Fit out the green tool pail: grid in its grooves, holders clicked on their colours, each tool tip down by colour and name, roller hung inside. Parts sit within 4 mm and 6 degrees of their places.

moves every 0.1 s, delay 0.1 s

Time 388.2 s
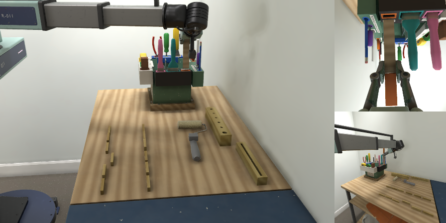C522 R520561573491550586401500489023e500532529

R500507499
R500507500
R500507500
R500507500
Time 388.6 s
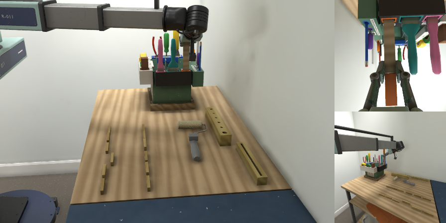C522 R520563572491550586401500489023e500535528

R500508500
R500508500
R500507500
R500506500
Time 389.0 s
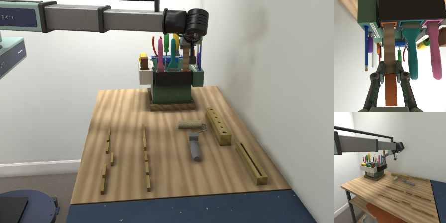C522 R520566572491550586401500489023e500537528

R500506500
R500507500
R500507500
R500507500
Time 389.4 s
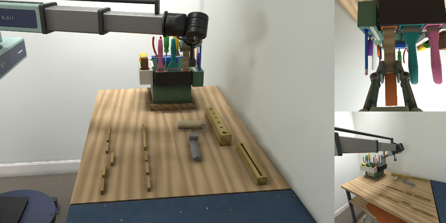C522 R520568572491550586401500489023e500539528

R500507500
R500507500
R500507500
R500507500
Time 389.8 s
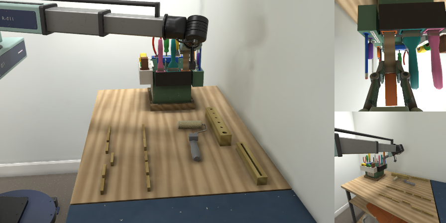C522 R520571572491550586401500489023e500542528

R500507500
R500507500
R500507500
R500507500
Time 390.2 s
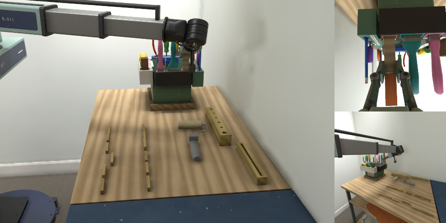C522 R520573572491550586401500489023e500544528

R500507500
R500507500
hold
hold
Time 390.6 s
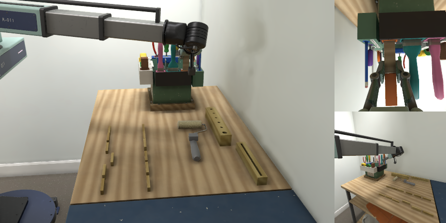C522 R520575572491550586401500489023e500546528

R500500500
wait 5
R500500500500500501511
hold
hold
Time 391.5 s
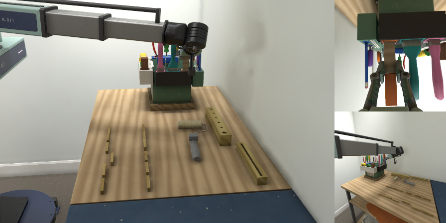C522 R520575572491550586401500489024e501545528

hold
hold
hold
R500499498
R501496493
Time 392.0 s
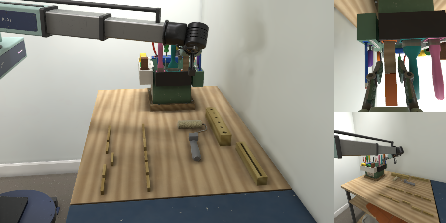C522 R520575572491550586401500489034e501545528

R502492487
R502489481
R502489480
R502490483
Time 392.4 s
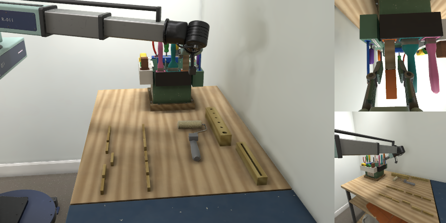C522 R520573567491550586401500489034e501543523

R501493489
hold
hold
hold
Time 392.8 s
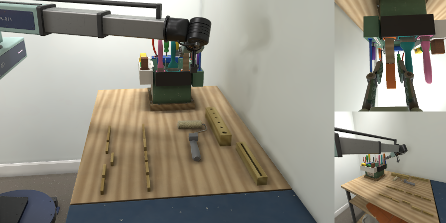C522 R521570564491550586401500489034e502541521

hold
B500495500
B500486500
B500476500
B500466500
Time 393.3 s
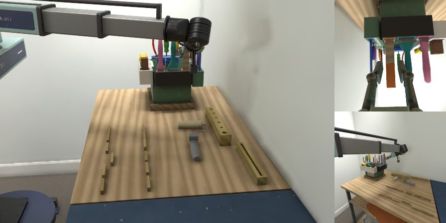C522 R521570560491550586401500489034e502541515

B501458500
B501450500
B500444500
B501439500
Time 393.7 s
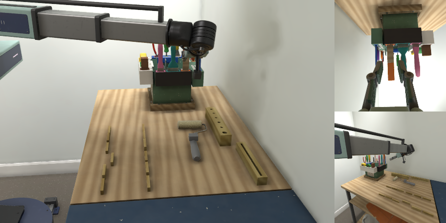C522 R523571541491550586401500489034e504541495

B501435500
B501433501
B501432501
B500432500
